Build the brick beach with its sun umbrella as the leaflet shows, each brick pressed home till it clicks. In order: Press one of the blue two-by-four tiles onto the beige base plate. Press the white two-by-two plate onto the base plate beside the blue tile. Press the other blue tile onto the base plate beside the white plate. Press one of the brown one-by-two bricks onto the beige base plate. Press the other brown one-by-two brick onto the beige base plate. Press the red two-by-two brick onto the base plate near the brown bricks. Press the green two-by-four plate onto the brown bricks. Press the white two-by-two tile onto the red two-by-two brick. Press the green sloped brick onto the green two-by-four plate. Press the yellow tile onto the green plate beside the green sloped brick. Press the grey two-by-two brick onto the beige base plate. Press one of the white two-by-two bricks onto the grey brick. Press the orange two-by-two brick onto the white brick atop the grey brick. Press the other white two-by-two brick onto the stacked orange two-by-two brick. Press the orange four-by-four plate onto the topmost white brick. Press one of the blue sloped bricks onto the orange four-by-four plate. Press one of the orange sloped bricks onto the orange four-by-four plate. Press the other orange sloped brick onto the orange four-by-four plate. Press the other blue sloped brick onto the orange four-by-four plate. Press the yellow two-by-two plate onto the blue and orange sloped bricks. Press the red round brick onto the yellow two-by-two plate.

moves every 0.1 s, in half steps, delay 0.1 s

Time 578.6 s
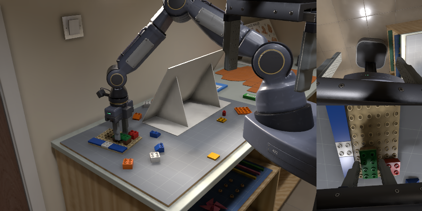C523 R462637499500600500550500586038e518523507 L535536356500600500445500583110e614483361

R504494498
R502484498
R502470500500500500508
R502446500
R502420500
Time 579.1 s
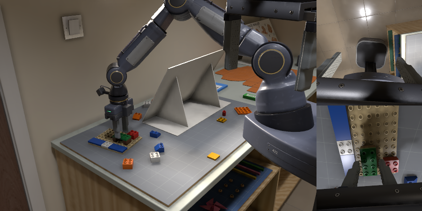C523 R463634499500600500550500586038e519521507 L536536356500600500445500583110e614483361

R510398499
R520384501
R540378506500502500500e568426496
R562382510500504500500e580424495
R578390511500506498500e591424485
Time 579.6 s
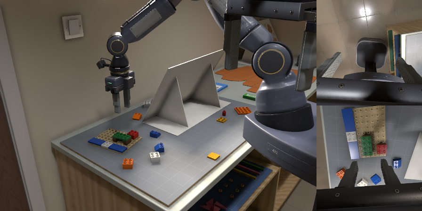C523 R467607500500600500551500586046e532504506 L536536356500600500445500583110e614483361

R585392513500508498500e598426476
R589396513500506500500e602434466
R591398513500506500500
R595410514500508498500
R599430516500508498500
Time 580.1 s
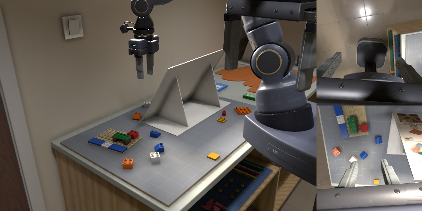C523 R489578503499600500556500583046e560484497 L536536356500600500445500583110e614483361

R601454516500506498500
R603478516498506498500
R603502518498508500500
R601522516500508500500
R601544516500508498500
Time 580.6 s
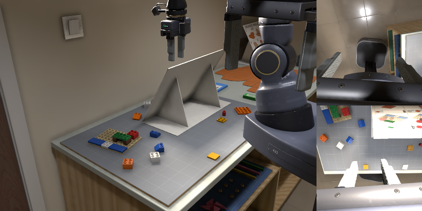C523 R514567507500600500561500579046e583477482 L536536356500600500445500583110e614483361

R601562518500508498500
R601576518500508500500e512498473
R597584516500506500500
R599592516502506500500
R597592516502506500500
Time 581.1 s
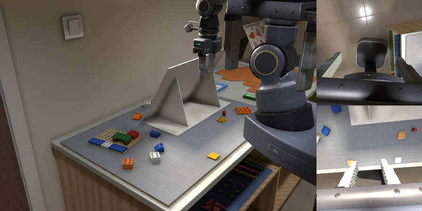C523 R544586511500600499567501574046e590476474 L536536356500600500445500583110e614483361

R595590516500508500500
R589586515500508500500
R569564512
R550544509502502498500
R538534508500502498500
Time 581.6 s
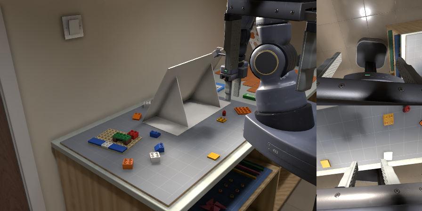C523 R566608514499600499571501570046e576478487 L536536356500600500445500583110e614483361

R536532506500502498500
R536532508
R536534506502502500500e446536559
R534540506e462544572
R534544506500502500500e471552582
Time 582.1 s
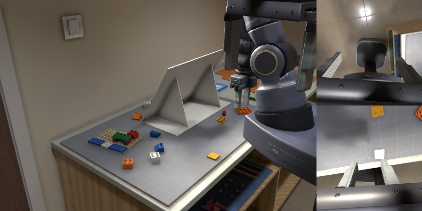C523 R577619516500600500573500568046e559485501 L536536356500600500445500583110e614483361

R534546508500502500500e479558583
R530548506
R522552505502500500500
R514546503
R506530502
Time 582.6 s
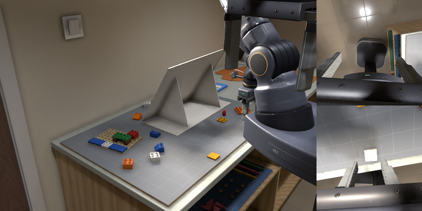C523 R585631517500600499574500567046e552503523 L536536356500600500445500583110e614483361

R502516500
hold
hold
hold
R502508500
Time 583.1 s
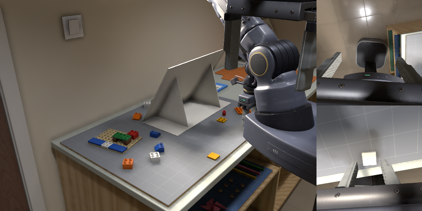C523 R586637518500600500574500567046e549510528 L536536356500600500445500583110e614483361

R502518500
R500524500
R500526500
R502520500
R502510500
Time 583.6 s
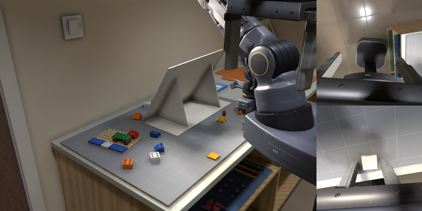C523 R585642518500600500574500567046e546517532 L536536356500600500445500583110e614483361

hold
hold
R502498500500500500460
R502498500500500500460
R502500498500500500460
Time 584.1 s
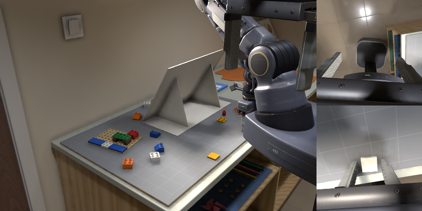C523 R585643518500600500574500567046e545519533 L536536356500600500445500583110e614483361

R502500498
hold
R502498500500500502466
hold
R502498500500500500500
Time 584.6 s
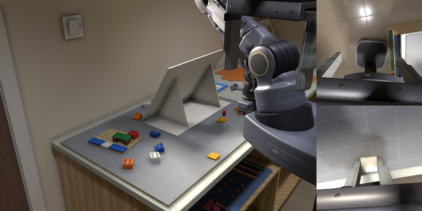C523 R585643518500600500574500567031e546519533 L536536356500600500445500583110e614483361

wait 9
R502500500
hold
hold
R502500498
hold
R502498498
R502488500e512480495
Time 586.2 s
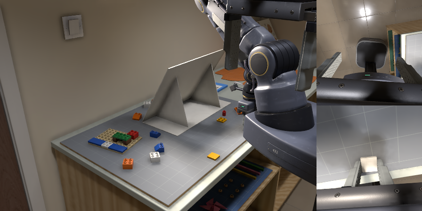C523 R585643518500600500574500567031e545519533 L536536356500600500445500583110e614483361

R500474500e519458483
R492448498e529422454
R484430497
R478432495500498500500
R474444496
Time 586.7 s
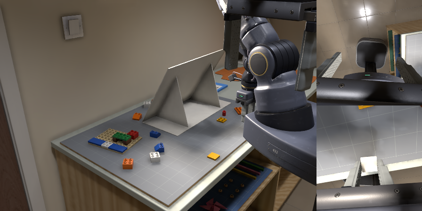C523 R583631518500600500574500567031e552503523 L536536356500600500445500583110e614483361

R472452498500498500500
R470452496500496500500
R470456494
R470460494498498500500
R470464494
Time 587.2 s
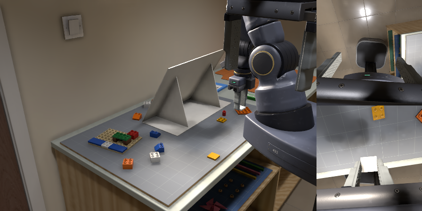C523 R574618517500600500572499569031e560485501 L536536356500600500445500583110e614483361

R470464496498498502500
R470464498
R464458496500498500500
R442434493500496500500
R424412494500494498500
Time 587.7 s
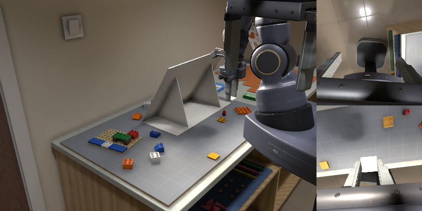C523 R565609516499600500570501571031e576478487 L536536356500600500445500583110e614483361

R416402493500494498500
R414404491500494500500e542498468
R412406489498494502500e521500485
R409408489498494502500
R404416490498492500500
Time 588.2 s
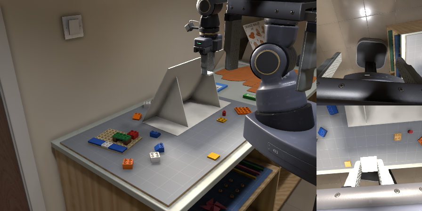C523 R539580514500600501565499576031e591476476 L536536356500600500445500583110e614483361

R399430488498492500500
R391450488498492502500
R391476488498490502500
R390500490498490502500
R392520490498492502500
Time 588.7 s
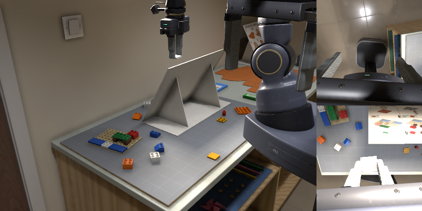C523 R513566511501600501560499580031e581477485 L536536356500600500445500583110e614483361

R390538490500492500500
R391556488500492500500
R399572488500492502500
R408584491500492504500
R430592494500494502500
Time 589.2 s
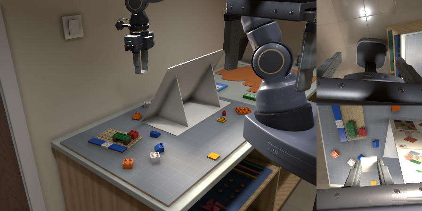C523 R483578508501600500553499585031e554487499 L536536356500600500445500583110e614483361

R454596495500496502500
R480596499e449544521
R498596500
R504594500
R504594500
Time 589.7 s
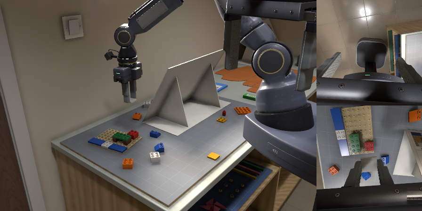C523 R472607507500600500551500586031e536500505 L536536356500600500445500583110e614483361

R504592500
R504582500
R504568498
R502554498
R502534500
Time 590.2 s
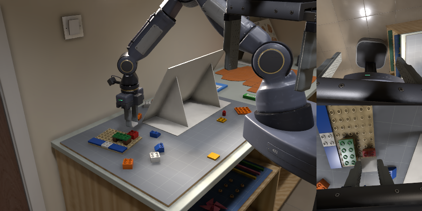C523 R472629507500600500551500586031e525512507 L536536356500600500445500583110e614483361

R502520500
hold
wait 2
R504498500
hold
hold
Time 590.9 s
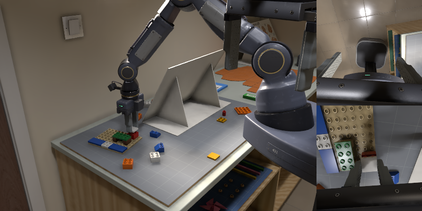C523 R472634507500600500551500586031e522515507 L536536356500600500445500583110e614483361

hold
R504504500
R504512500
R502510502
R500504504
R500502502
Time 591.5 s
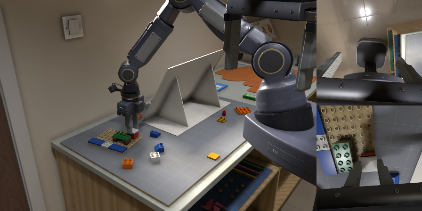C523 R472636507500600500551500586031e522516508 L536536356500600500445500583110e614483361

R500502498
R502502496
R504502496
R504504498
R504508498
R504514498
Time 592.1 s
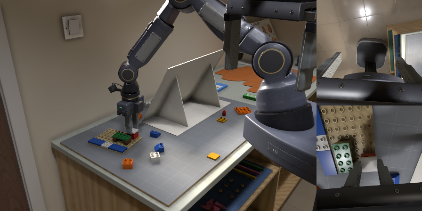C523 R472636507500600500551500586031e522516508 L536536356500600500445500583110e614483361

R504520498
R504522498
hold
hold
R504510498
R504500498
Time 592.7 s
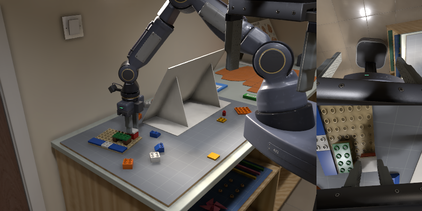C523 R472636507499600500551500586031e521517508 L536536355500600500445500583110e614483361

R504498498
R502498496
Re502504506
R504500498
R504502500
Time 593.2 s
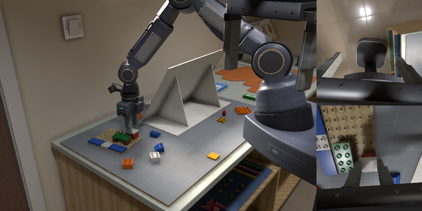C523 R472636507500600500551500586031e522517508 L536536356500600500445500583110e614483361

R504504500
R504512500
R504518500
R504516500
hold
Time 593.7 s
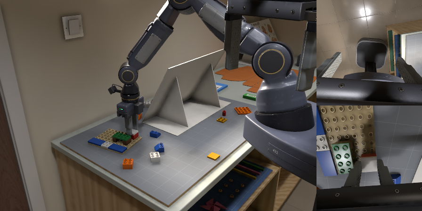C523 R472637507500600500551500586031e521517508 L536536356500600500445500583110e614483361

hold
R504506500500500500510
R504500500500500500507
R504498500
hold
hold
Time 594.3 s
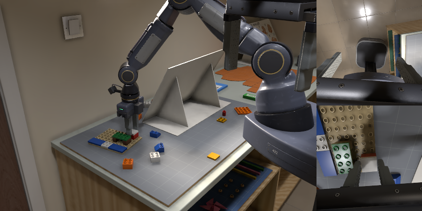C523 R472637507500600500551500586038e522517508 L535536356500600500445500583110e614483361

R502494500
R502484500
R502470500500500500508
R504446502500502500500
R506424508500508500500
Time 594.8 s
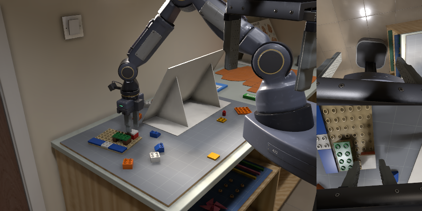C523 R472634507500600500551500586038e523515508 L536536356500600500445500583110e614483361

R515414525500522500500
R524408543500538500500
R532414564498556500500
R538424578498568500500
R539450580500572500500
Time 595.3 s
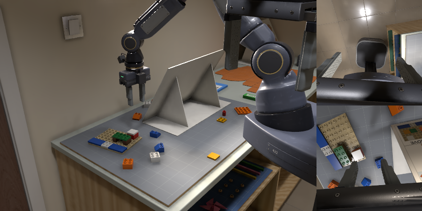C523 R477609519500600500578500563046e535501507 L536536356500600500445500583110e614483361

R540474578500572500500
R539490580500572500500e513500515
R539496582500572498500e509504519
R539498580500572498500e503508518
R539498582502574500500
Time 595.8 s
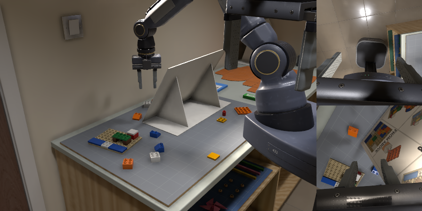C523 R488604542500600500600500498046e542498509 L536536356500600500445500583110e614483361

R541500583502572500500
R541500581500572500500
R539502580500572500500
R539506582502572500500
R539522582502572500500
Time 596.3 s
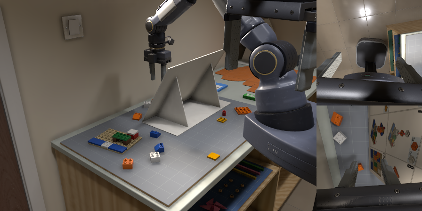C523 R498605564501600500575499433046e541502514 L536536356500600500445500583110e614483361

R539538580500572502500
R541554583500574502500
R539562580502570500500
R538568576502568500500
R536570572500564500500e501580552
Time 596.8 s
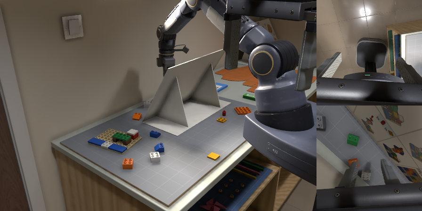C523 R508617585500600500522500402046e537516525 L536536356500600500445500583110e614483361

R527562554500548500500
R520554535502532500500
R511540517502516502500
R506524506
R502508500502500500500
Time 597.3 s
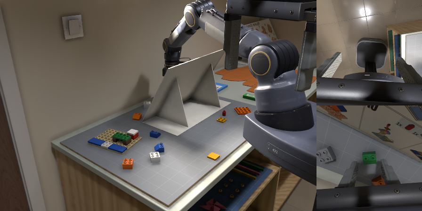C523 R514633598500600499482500402046e537533535 L536536356500600500445500583110e614483361

hold
R500498500500500500500
hold
hold
hold
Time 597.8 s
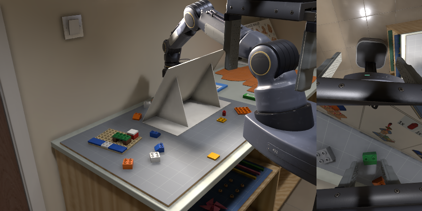C523 R514635598500600500481500402046e537535535 L536536356500600500445500583110e614483361

hold
R502496498
hold
R502498498
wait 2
R500510498
R500522498
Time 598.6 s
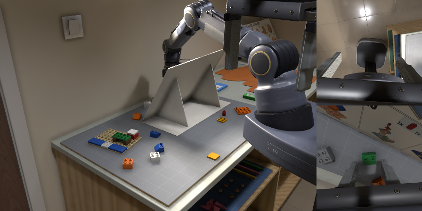C523 R514634598500600500481500402046e537534535 L536536356500600500445500583110e614483361

R502532498
R504536498
R502524498
R502512500
R502502500
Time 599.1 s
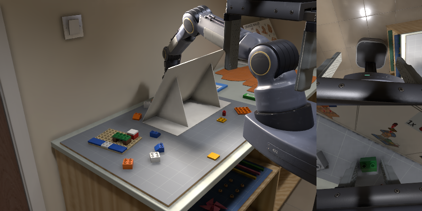C523 R514642597500600500481500402046e536539537 L536536356500600500445500583110e614483361

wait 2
R502498500500500500460
R502498500500500500460
R502498498500500500460
hold
R502498500500500500463
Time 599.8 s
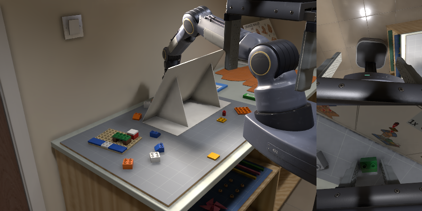C523 R514643597500600500481500402037e536540537 L536536356500600500445500583110e614483361

hold
hold
hold
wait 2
R502486498
R500470494500496502500
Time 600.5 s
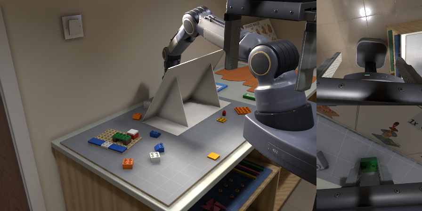C523 R514643597501600500481500402030e536540537 L536536356500600500445500583110e614483361

R491444479500484502500
R480426461500468500500
R468414438500450500500
R458412421500436500500
R455426415500432498500
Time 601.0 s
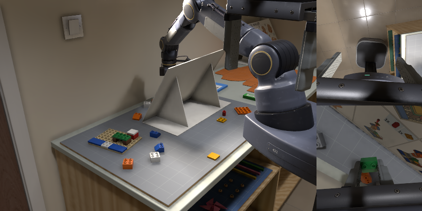C523 R510630591500600500499500400030e536524530 L536536356500600500445500583110e614483361

R453442411498428498500
R453464411498426500500
R453484413498428500500e504470472
R453496413500428500500
R455498413500430500500
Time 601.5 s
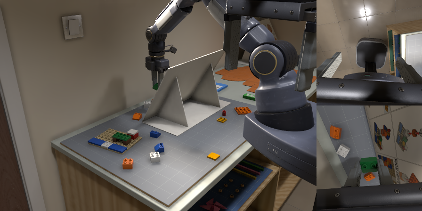C523 R495614565500600500568500427030e536509517 L536536356500600500445500583110e614483361

R453498411500428500500
R453498411498428500500
R451498411498428500500
R451498411500428500500
R451498411500426502500
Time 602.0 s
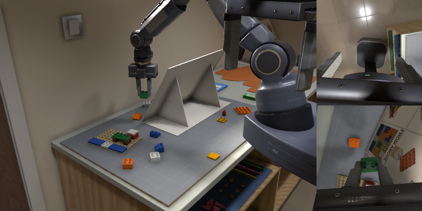C523 R482614541501600500599499487030e534506511 L536536356500600500445500583110e614483361

R455500415500428502500
R455510413500428500500e477516491
R453524411500428500500
R453538413498430500500
R457548419500434500500
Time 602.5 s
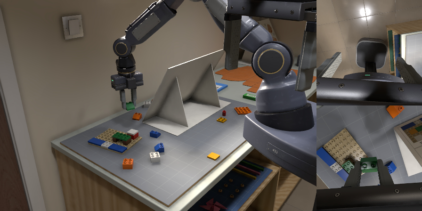C523 R469616519500600500587500549030e527509507 L536536356500600500445500583110e614483361

R464554432500444502500
R475550450500458502500
R488536473500476500500
R496520492
R502508498
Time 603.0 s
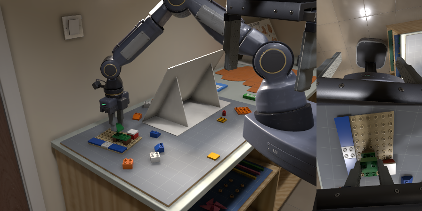C523 R459630501501600500552500585030e517519503 L535536356500600500445500583110e614483361

R502500500500500502500
hold
hold
R504506498
R504514498
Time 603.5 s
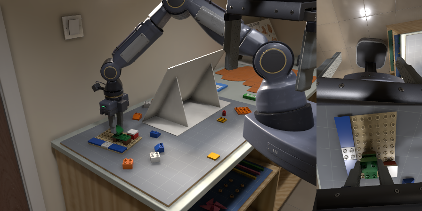C523 R458632501500600500551500586030e517520503 L536536356500600500445500583110e614483361

R502510502
R500502504
R500502502
R500500498
R502500498
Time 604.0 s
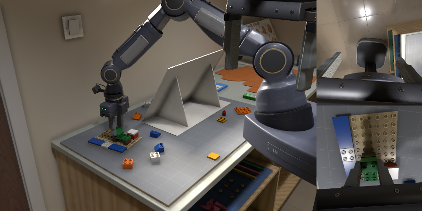C523 R458634501500600500551500586030e516522503 L536536356500600500445500583110e614483361

R504502496
R504504498
R504506498
R504512498
R504518498
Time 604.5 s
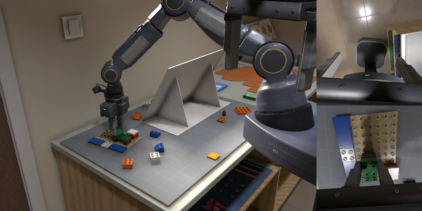C523 R458634501500600500551500586030e516522503 L536536356500600500445500583110e614483361

R504516498
hold
hold
hold
R504506498498500500510
R504500498498500500508
